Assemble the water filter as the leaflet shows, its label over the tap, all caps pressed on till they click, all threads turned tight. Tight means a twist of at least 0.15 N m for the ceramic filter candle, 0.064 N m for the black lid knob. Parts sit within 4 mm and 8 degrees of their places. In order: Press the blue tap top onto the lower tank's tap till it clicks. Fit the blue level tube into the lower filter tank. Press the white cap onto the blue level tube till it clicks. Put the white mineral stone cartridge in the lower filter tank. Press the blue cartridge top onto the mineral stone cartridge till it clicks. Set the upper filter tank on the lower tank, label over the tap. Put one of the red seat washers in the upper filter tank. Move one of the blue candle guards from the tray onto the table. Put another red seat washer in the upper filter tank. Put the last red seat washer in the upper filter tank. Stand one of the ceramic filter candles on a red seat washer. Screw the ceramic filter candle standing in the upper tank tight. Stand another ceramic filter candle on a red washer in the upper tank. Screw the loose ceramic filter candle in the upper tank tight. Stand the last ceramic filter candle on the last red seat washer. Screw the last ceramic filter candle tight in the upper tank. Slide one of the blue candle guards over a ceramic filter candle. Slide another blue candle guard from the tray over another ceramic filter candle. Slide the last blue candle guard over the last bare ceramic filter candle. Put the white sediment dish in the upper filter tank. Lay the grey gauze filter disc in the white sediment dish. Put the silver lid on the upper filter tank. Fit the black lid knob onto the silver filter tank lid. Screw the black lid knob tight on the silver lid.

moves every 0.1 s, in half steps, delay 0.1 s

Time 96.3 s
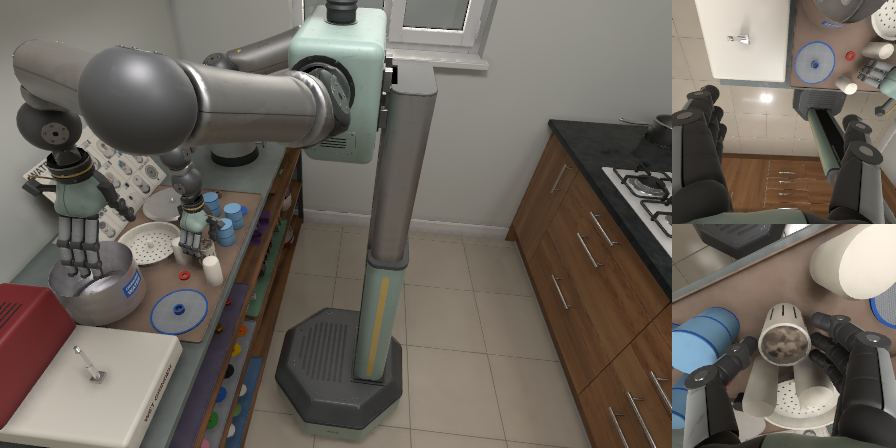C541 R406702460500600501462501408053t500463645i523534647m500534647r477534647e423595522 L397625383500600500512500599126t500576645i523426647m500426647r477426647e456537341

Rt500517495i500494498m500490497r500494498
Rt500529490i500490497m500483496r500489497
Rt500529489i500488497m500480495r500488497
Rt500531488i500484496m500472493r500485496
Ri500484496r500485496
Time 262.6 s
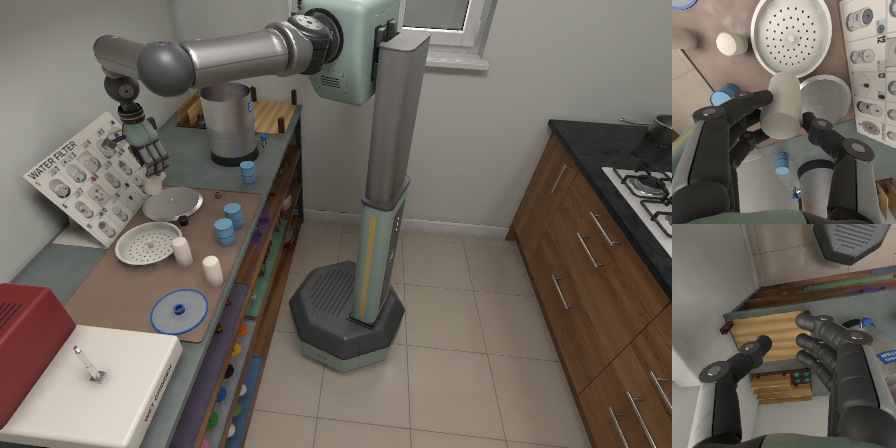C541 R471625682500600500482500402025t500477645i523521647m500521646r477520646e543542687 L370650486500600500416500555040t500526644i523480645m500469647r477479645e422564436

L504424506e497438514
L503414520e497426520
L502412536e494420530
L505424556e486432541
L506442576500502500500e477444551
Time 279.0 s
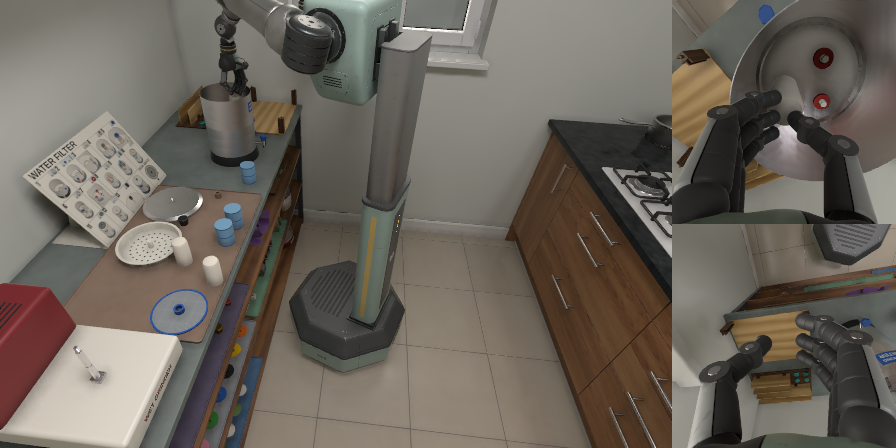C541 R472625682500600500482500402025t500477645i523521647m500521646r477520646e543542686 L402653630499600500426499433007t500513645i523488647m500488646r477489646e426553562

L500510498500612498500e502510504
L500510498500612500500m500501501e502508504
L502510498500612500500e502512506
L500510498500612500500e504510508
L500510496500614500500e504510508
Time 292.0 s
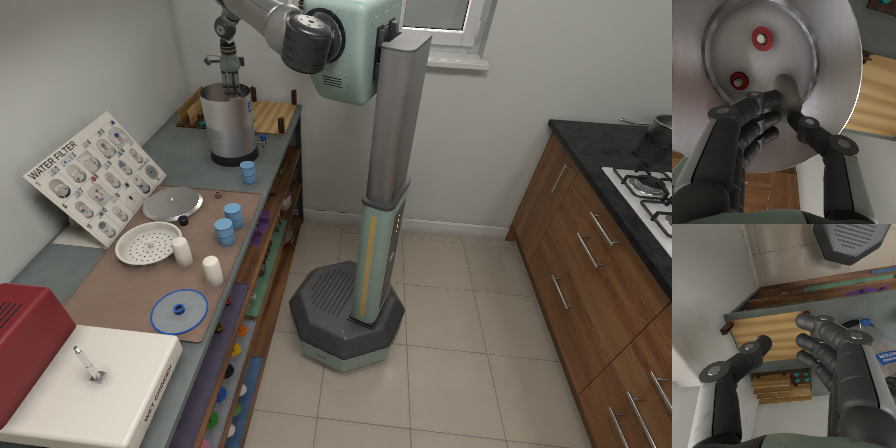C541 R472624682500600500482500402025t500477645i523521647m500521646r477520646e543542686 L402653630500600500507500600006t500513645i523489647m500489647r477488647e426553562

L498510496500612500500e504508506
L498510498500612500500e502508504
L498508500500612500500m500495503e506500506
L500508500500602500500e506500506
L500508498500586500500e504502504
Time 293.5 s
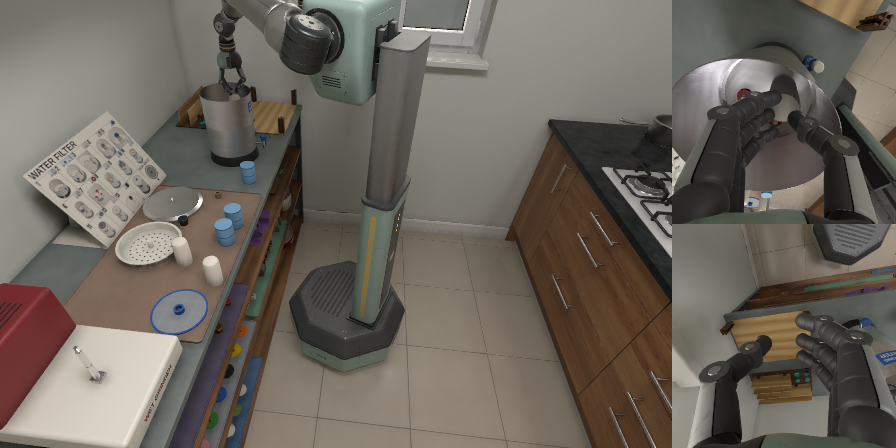C541 R471625683500600500482500402025t500477645i523521647m500521646r477520646e543542686 L401650631500600499598500520016t500514645i523487647m500481650r477487647e427549562

L504482494492412496500t500512500i500489500m500495497r500489500
L504494496492400494500t500513500i500488500m500493499r500488500
L502498496494396492500t500513500i500488500m500490500r500488500
L502498494495396490500t500511500i500489500m500491500r500490500e505534510
L502496492495398490500i500493500e490514497
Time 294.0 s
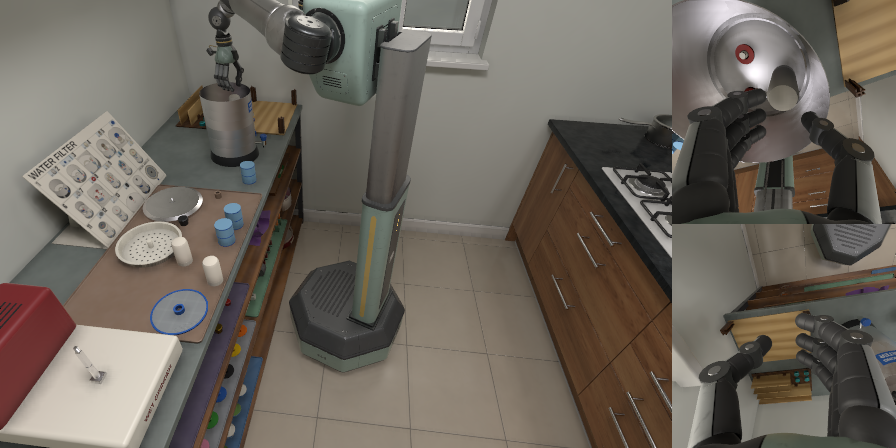C541 R472625683500600500482500402025t500477645i523521647m500521646r477520646e543542686 L401647631509600496547500588042t500530645i523471647m500471647r477471647e430556566

L501496490497396490500e473506480
L501496488501398490500
L503496488503396490500m500499500
L501496490505396490500
L502500492506402492500e442518429
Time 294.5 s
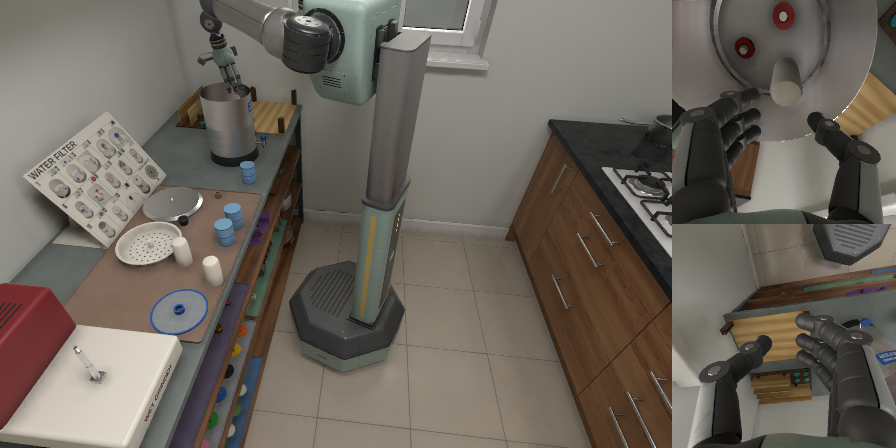C541 R472625682500600500482500402025t500477645i523521647m500521646r477520646e543542686 L402646630517598510452499588051t500535645i523466647m500467647r477467647e419559556

L504504492506410494500e452518435
L506512496506434496500
L504526498504472498500
L502526498
L500512498500500500500
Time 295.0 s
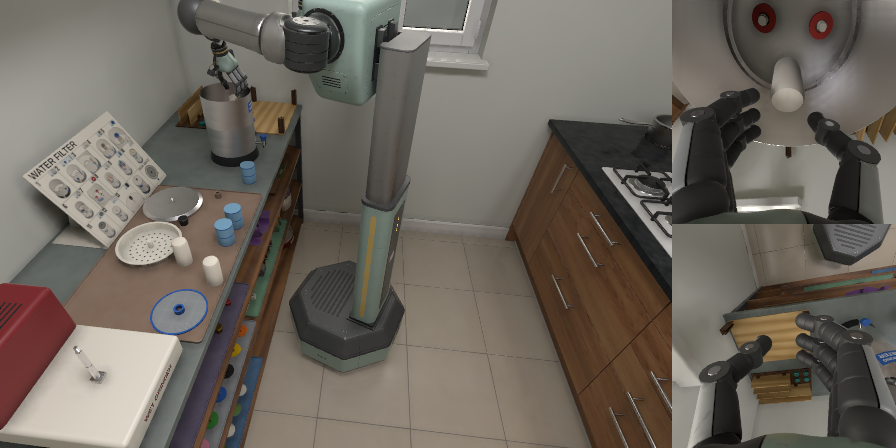C541 R472625682500600500482500402025t500477645i523521647m500521646r477520646e543542686 L402650629512597523412500548052t500535645i523466647m500466647r477467647e407565541

hold
L502498494
hold
hold
L502504498
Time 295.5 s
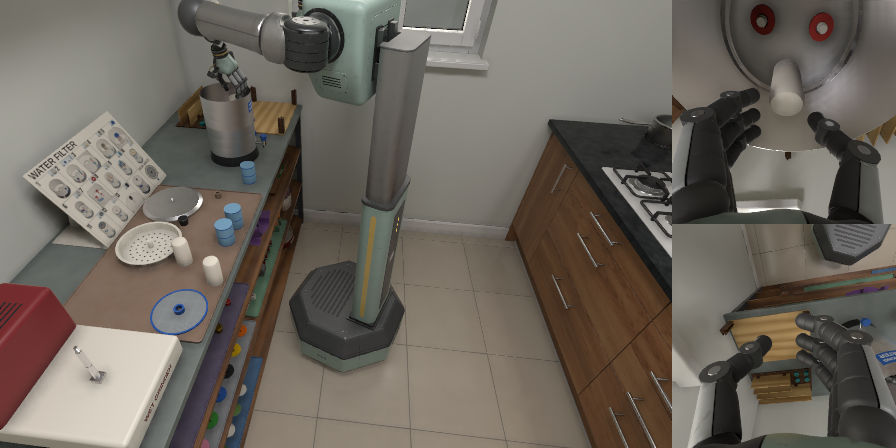C541 R472625682500600500482500402025t500477645i523521647m500521646r477520646e543542687 L401651629512597523412500548052t500535645i523466647m500466647r477467647e407566541

L500516500
L500526498
L500528496
L500526496
L502518496
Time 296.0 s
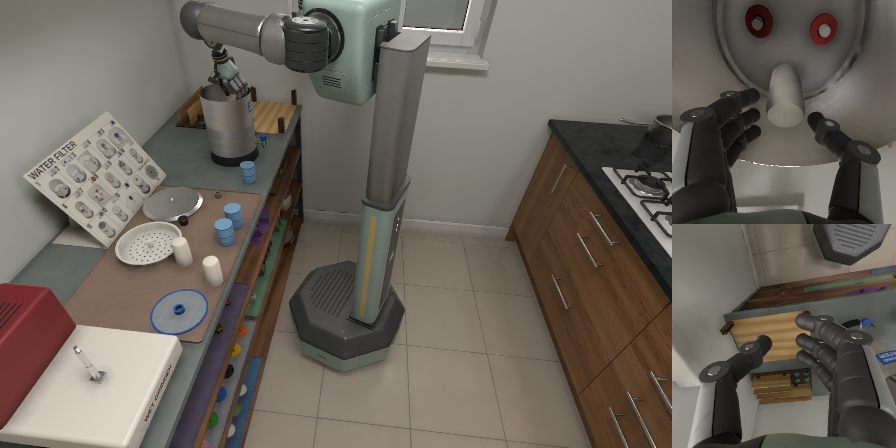C541 R472625682500600500482500402025t500477645i523521647m500521646r477520646e543542687 L401657630512597522412500548052t500535645i523466647m500466647r477467647e408568542

L502508496
hold
hold
Lt500498500i500502500m500503500r500503500
Lt500494500i500506500m500506500r500505500
Lt500491500i500509500m500509500r500505500
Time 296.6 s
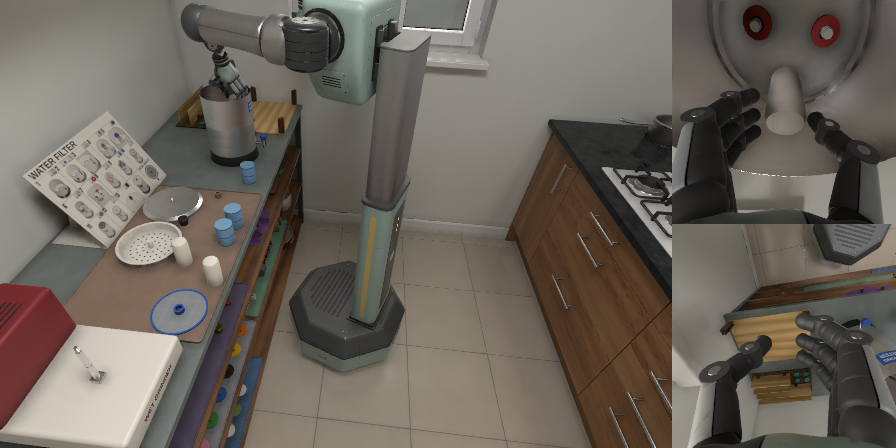C541 R472625682500600500482500402025t500477645i523521647m500521646r477520646e543542687 L401659630512597523412500548050t500535645i523467647m500467647r477468647e408570542

Lt500495500i500506500m500506500r500506500
Lt500501500i500506500m500502500r500506500
Lt500498500i500501500r500502500
Lt500489497i500505498m500506498r500504498
Lt500479494i500508497m500511497r500507497
Lt500473491i500511497m500514496r500510497
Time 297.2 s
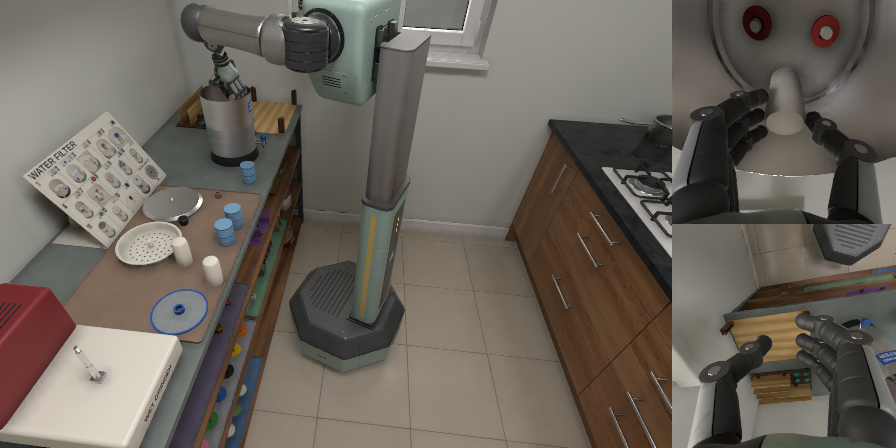C541 R472625682500600500482500402025t500477645i523521647m500521646r477520646e543542687 L401659630512597523412500548043t500532645i523476647m500472647r477475647e408570542

Lt500476492m500516496
Lt500477492i500508498m500520495r500506499
Li500508498
hold
L502498496
L500500498500506500500
L498502498500516500500
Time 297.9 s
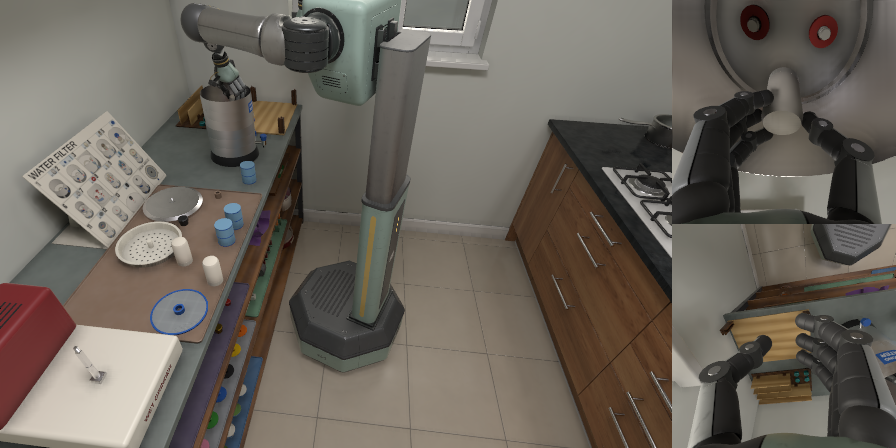C541 R472625682500600500482500402025t500477645i523521647m500521646r477520646e543542687 L401659630512597522412500548040t500527645i523480645m500470647r477481645e408570542

L498502498502526500500
L498502498502530502500
L498502498500526502500
L498502498500518500500
L498502498502510500500
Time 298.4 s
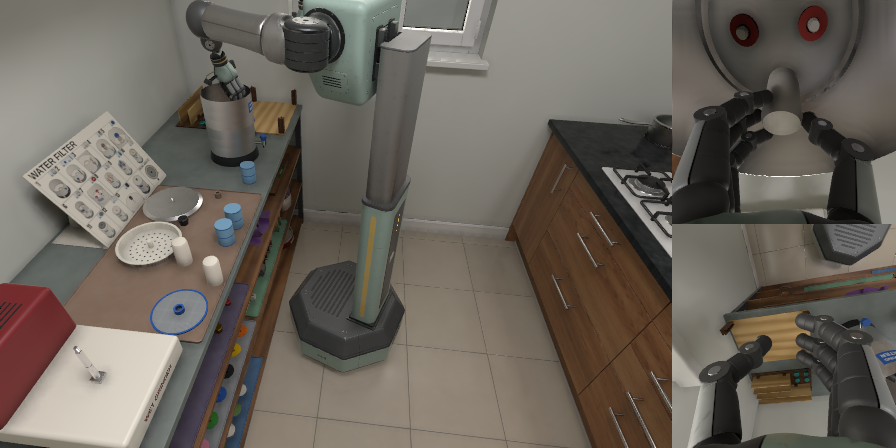C541 R472625682500600500482500402025t500477645i523521647m500521646r477520646e543542686 L401659630517597519424500565040t500527645i523480645m500470647r477481645e411569547

L498502496502504502500
Li500510497m500521494
hold
L498502496500502502500
L498502496500512502500
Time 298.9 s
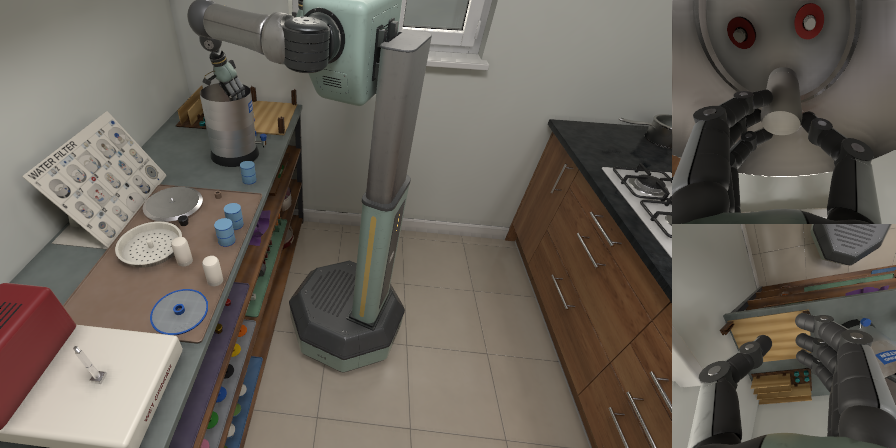C541 R472625682500600500482500402025t500477645i523521647m500521646r477520646e543542686 L401659630518597519427500568040t500527644i523480645m500469647r477481645e411569547

L498502498500520502500
L500502498502524500500
L498502498502522500500
L498502496500514502500
hold
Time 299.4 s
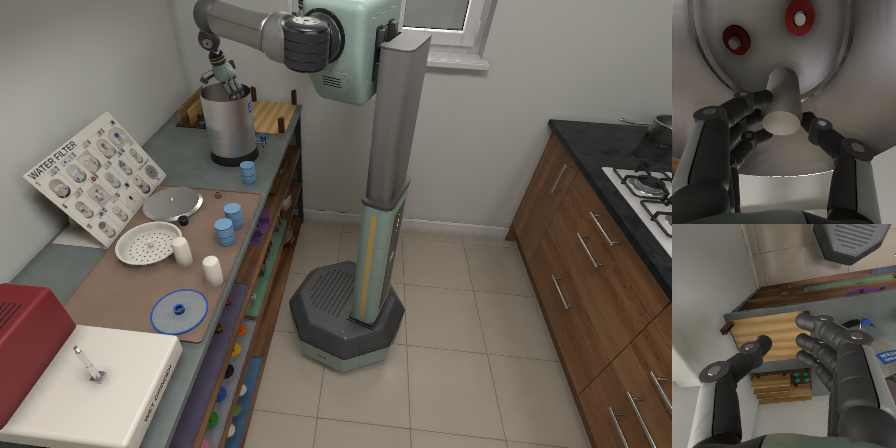C541 R472625682500600500482500402025t500477645i523521647m500521646r477520646e543542687 L401659630521597515439501579040t500526644i523480645m500469647r477481645e414568551

L500502496
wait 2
L500502496502506502500
L500502496502510502500
L500502496502512500500
L500502496500512500500
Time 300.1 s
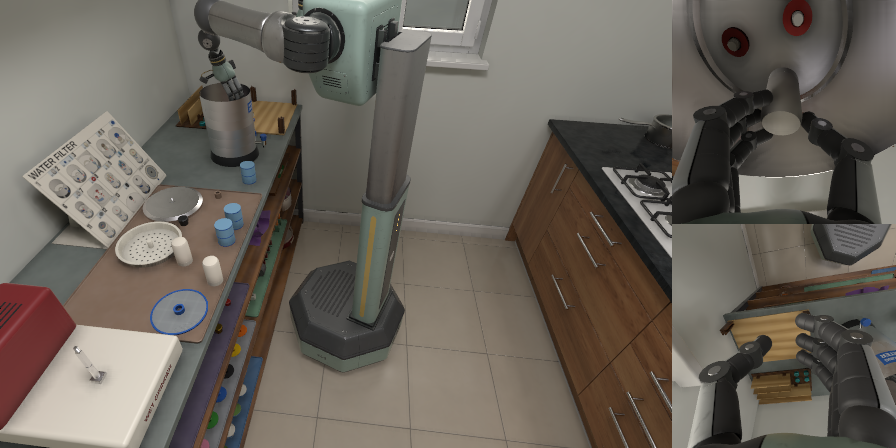C541 R472625682500600500482500402025t500477645i523521647m500521646r477520646e543542687 L401659630521597515442500581040t500526644i523480645m500469647r477481645e415567552

Lt500479493r500506498
hold
hold
Lt500485496i500507498m500515497r500504499
Lt500496499i500502500m500505500r500501500
L502500496t500501500i500499500m500499500r500499500
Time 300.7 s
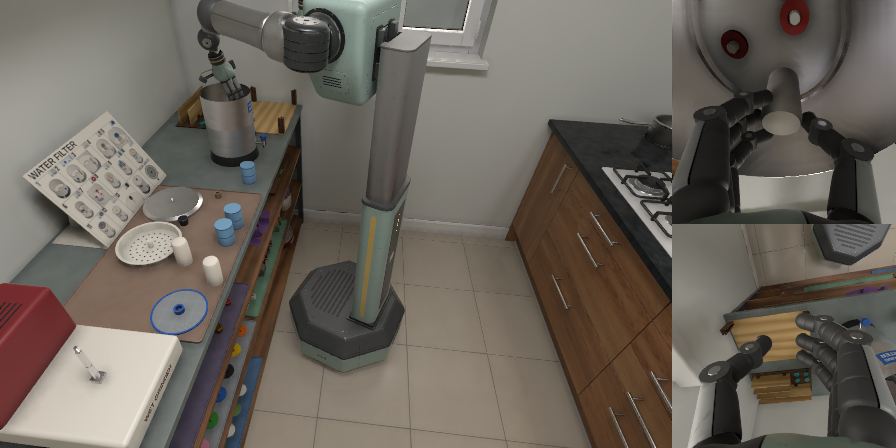C541 R472625682500600500482500402025t500477645i523521647m500521646r477520646e543542686 L400659630522597514445501583040t500527645i523480645m500469647r477481645e416567554

hold
Lt500501500i500499500m500499500r500499500
Li500499500r500498500
Lt500503500i500497500m500497500r500496500
Lt500507500i500490500m500495499r500489501
Li500488500r500485501
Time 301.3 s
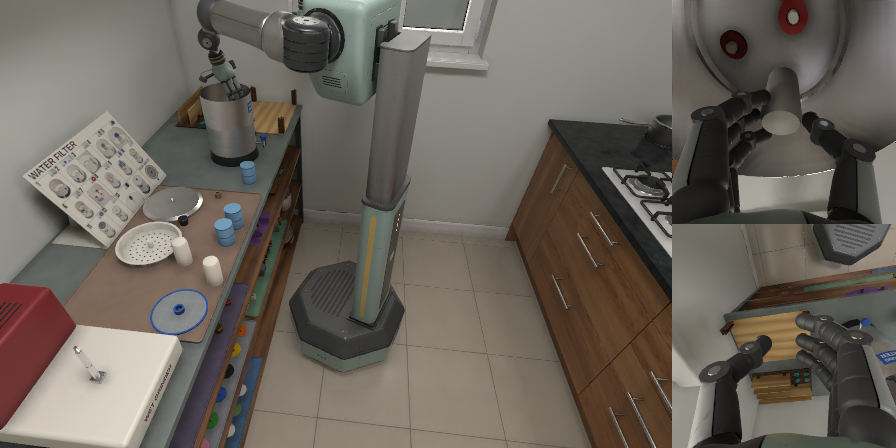C541 R472625682500600500482500402025t500477645i523521647m500521646r477520646e543542686 L401659630522597514446500584045t500529645i523477646m500466648r477480645e416567554

Lt500504500i500492500m500499499r500487501
L502496496i500497501m500502500r500495501
L502486496t500502500m500503500
L502472496m500503500
L504452496t500501500m500503500r500501500
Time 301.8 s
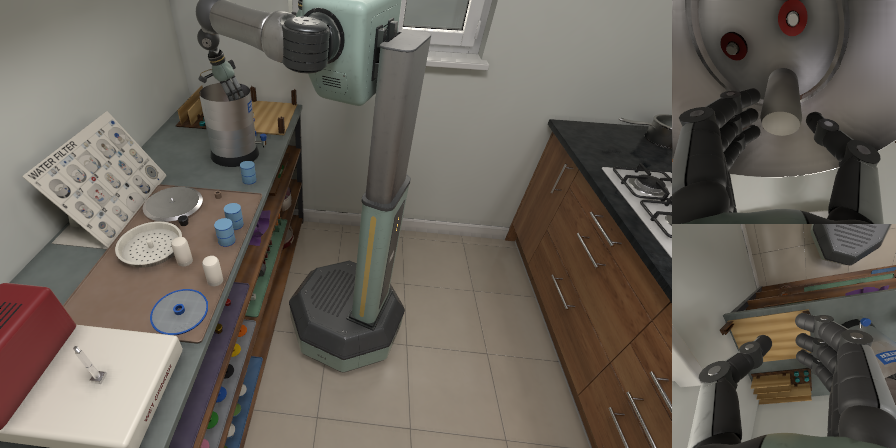C541 R471625682500600500482500402025t500477645i523521647m500521646r477520646e543542686 L400658630522597514446500584052t500534645i523467647m500465647r477466646e416567553

L504436496t500500501r500501500
L504428494t500499500
L502432494
L504450496
L504472496
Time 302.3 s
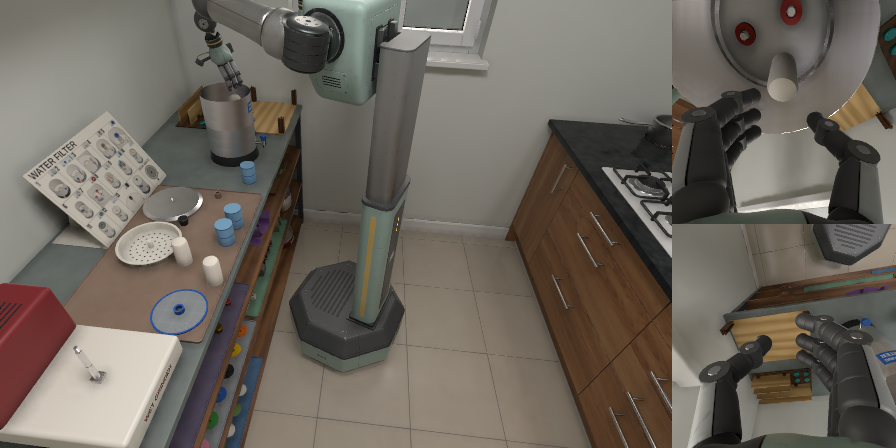C541 R472625682500600500482500402025t500477645i523521647m500521646r477520646e543542687 L400642630521597514446500584050t500534645i523467647m500467647r477467646e415557552

L504486496
hold
hold
hold
B501497505
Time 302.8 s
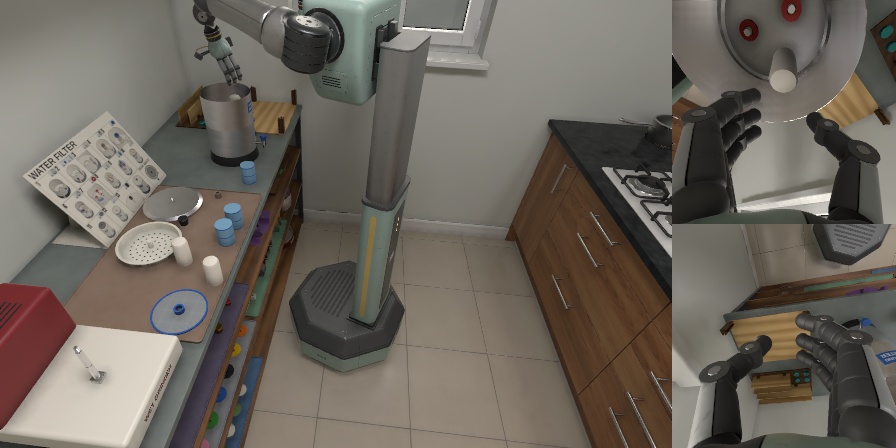C541 R472625682500600500482500402025t500477645i523521647m500521646r477520646e543542686 L400638630522597514446500584049t500534645i523467647m500467647r477467646e416554552

B503487518
B505475534
B508464548
L502502506 B511456558
B512452562
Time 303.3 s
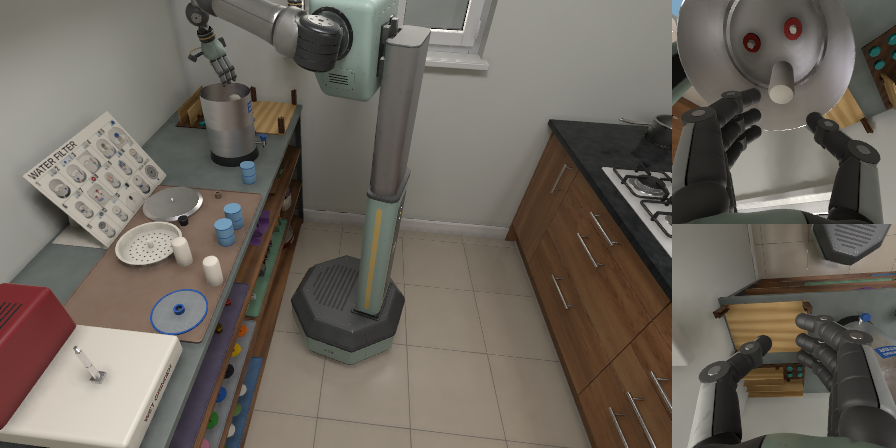C541 R458624686500600501494501400025t500477645i523521647m500521646r477520646e532542697 L394638626520597516436500577049t500534645i523467647m500467647r477467646e418555552

B511452563
B511456559
L502496488502500500500 B509465549
B506475535
B503487518
